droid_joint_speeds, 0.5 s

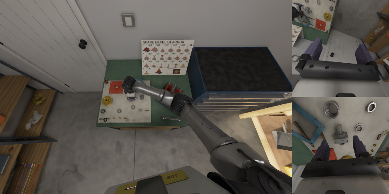R joints 49 4 -67 69 -135 91 156, 530 24 928, -1 -1 -100, -99 17 0, 65. L joints -23 135 28 92 130 -87 21, 486 395 1433, 0 0 -100, 0 100 0, 94. Torso joints 583. Base. Head -12 68. Camera 215 -12 1627, 37 -8 -93, -21 -98 0

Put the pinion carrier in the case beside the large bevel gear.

[-0.03, -0.03, -0.01, -0.09, -0.03, -0.08, 0.02, 0.30, 0.00, 0.00, 0.00, 0.00, 0.00, 0.00, 0.00, 0.00, 0.000, 0.000, 0.000, 0.000, 0.00, 0.00]
